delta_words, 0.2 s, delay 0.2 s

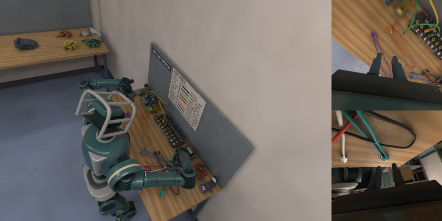R 182 1264 617, -33 71 -62, 89 0 -47, 27. L -135 1059 1137, 15 96 24, 85 0 -53, 27. Base. Camera 1344, 9 70 71, 99 -13 0

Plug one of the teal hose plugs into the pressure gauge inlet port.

R left 3 down 9 near 11 ccw 1 L right 1 tipaway 0 B500500500
